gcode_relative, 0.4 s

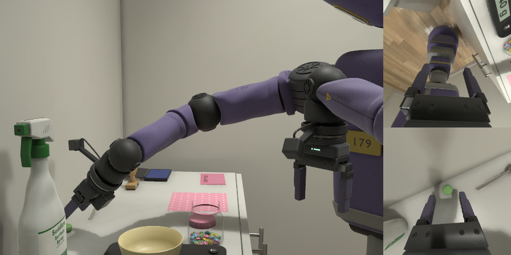R 445 -464 55, 31 -63 -71, -89 -45 0, 47. L 225 -27 142, 0 0 -100, 0 -100 0, 68. Camera 795 326 352, -64 -76 -15, -76 65 0

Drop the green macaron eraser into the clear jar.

T1 G91 G1 X2.7 Y-4.3 Z-8.2
